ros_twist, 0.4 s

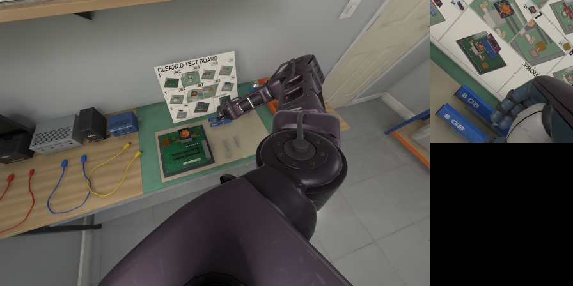R 444 -401 71, 3 -2 -100, 91 -41 4, 17, tips 13 24 105, 19 54 105, 5 54 105, -8 34 56, -18 33 50. Base. Head -42 62. Camera 99 -47 703, 35 -31 -88, -67 -74 0

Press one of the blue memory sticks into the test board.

twist: {linear: {x: -0.001, y: -0.007, z: -0.003}, angular: {x: 0.04, y: 0.04, z: 0.00}}
gripper: {position: 0.017}
thumb: {thumb_x: 0.000, thumb_y: 0.000, thumb_z: 0.000}
index: {index_x: 0.000, index_y: 0.000, index_z: 0.000}
middle: {middle_x: 0.000, middle_y: 0.000, middle_z: 0.000}
ring: {ring_x: 0.000, ring_y: 0.000, ring_z: 0.000}
little: {little_x: 0.000, little_y: 0.000, little_z: 0.000}
cmd_vel: {linear: {x: 0.000, y: 0.000}, angular: {z: 0.000}}
head: {pan: 0.00, tilt: 0.00}
